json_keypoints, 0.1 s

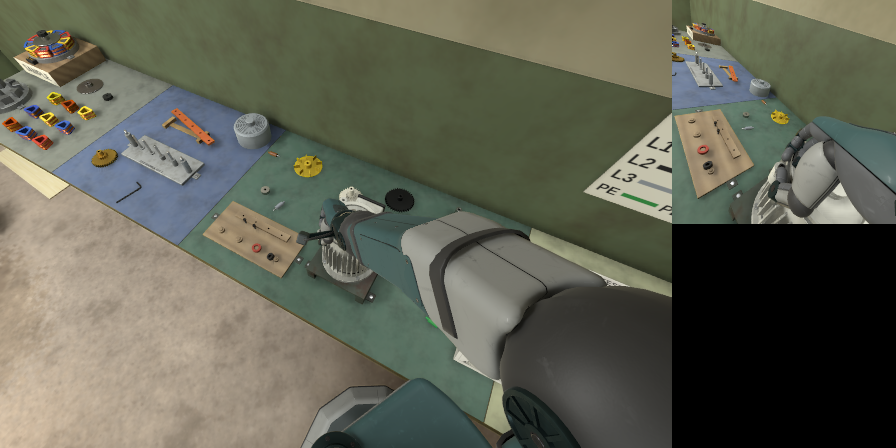R 136 552 1004, -26 18 -95, 56 83 0, 4, tips 17 33 106, 18 61 108, 7 43 74. Base. Head 58 58. Camera -24 232 1609, 28 45 -85, 85 -53 0
{"arm": {"points": [167.9, 530.7, 1117.6, 129.6, 542.3, 1003.9, 143.0, 562.4, 1004.0], "thumb": [17.1, 33.0, 105.8], "index": [18.5, 60.9, 107.8], "middle": [6.5, 43.3, 73.7]}, "base": [0.0, 0.0, 0.000], "head": [1.014, 1.012]}

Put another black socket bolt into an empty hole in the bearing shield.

{"arm": {"points": [161.5, 537.2, 1140.7, 130.6, 541.5, 1024.2, 142.1, 562.9, 1024.5], "thumb": [17.1, 32.9, 105.8], "index": [18.5, 60.9, 107.7], "middle": [6.5, 43.3, 74.0]}, "base": [-0.1, 0.0, 0.000], "head": [1.012, 1.011]}
